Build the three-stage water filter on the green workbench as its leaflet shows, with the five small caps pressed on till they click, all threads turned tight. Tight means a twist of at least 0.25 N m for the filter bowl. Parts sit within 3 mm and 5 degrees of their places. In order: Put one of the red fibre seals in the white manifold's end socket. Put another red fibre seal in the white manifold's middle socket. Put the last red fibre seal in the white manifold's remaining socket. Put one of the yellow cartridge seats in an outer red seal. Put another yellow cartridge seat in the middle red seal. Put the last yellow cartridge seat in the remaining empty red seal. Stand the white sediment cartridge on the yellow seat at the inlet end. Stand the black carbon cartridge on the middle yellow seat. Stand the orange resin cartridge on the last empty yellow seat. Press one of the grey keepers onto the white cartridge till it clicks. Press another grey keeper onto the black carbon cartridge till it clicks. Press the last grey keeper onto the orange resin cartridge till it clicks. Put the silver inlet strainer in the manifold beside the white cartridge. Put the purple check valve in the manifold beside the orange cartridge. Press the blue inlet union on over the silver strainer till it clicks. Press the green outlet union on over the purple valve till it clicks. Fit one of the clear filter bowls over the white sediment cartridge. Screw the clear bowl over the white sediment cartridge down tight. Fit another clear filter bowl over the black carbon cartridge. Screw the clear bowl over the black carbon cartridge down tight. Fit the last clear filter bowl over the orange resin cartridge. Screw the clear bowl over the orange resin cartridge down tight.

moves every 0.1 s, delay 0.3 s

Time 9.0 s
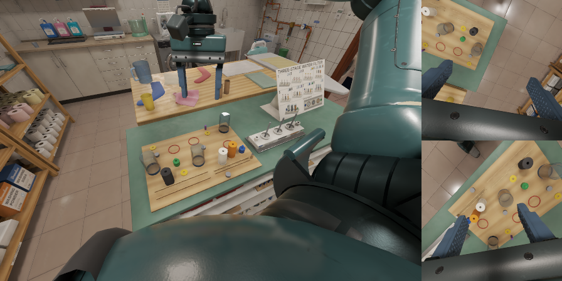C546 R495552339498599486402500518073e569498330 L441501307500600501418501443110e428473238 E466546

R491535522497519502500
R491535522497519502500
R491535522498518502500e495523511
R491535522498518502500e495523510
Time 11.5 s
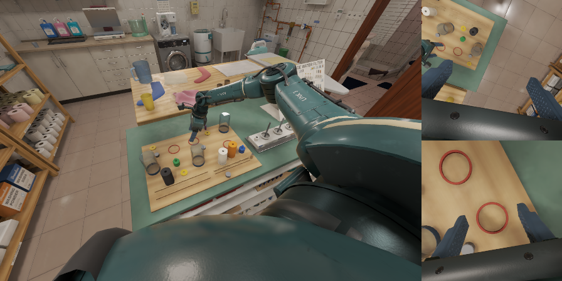C546 R477629385465594496488500599073e548544346 L441502307500600501418501443110e428473238 E466546

R500513499
R500509500
hold
R500501500
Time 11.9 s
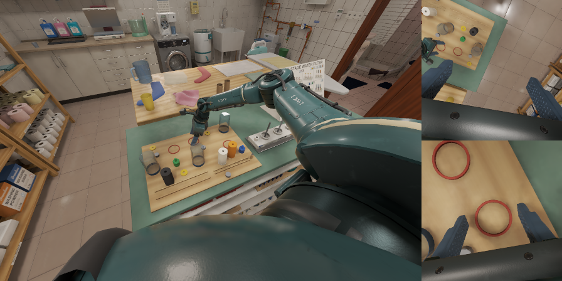C546 R478636384465593496488500599073e548547345 L441502307500600501418500443110e428473238 E466546

hold
hold
R500501500500500500481
hold
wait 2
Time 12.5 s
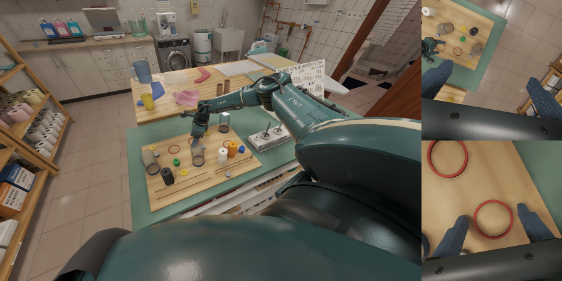C546 R479638384464593496488500599072e547549345 L441502307500600501418500443110e428473238 E466546

hold
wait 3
R500492500
R500481500e503484502
R501466501
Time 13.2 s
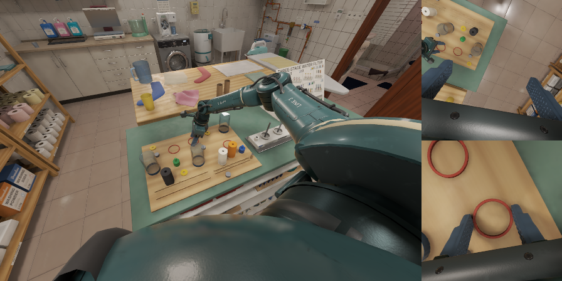C546 R479638384465593496488500599057e547549345 L441502307500600501418501443110e428473238 E466546

R502455500
R506449500499501500500
R512448501
R521451501499502500500
